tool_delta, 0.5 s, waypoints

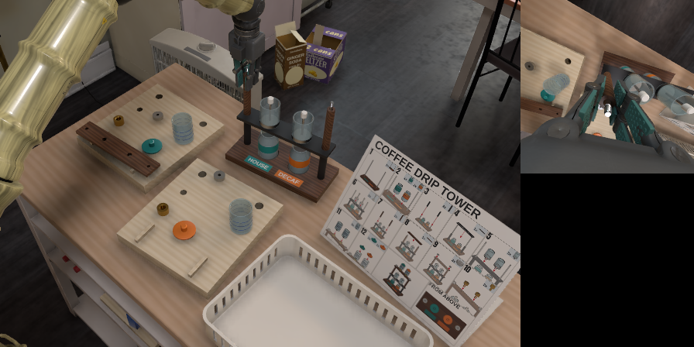R -19 963 1202, 0 100 1, 84 0 -54, 18. Base. Camera 2089, 1 75 67, 100 -2 0

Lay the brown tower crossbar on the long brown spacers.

R500500493500500500516 B500500500
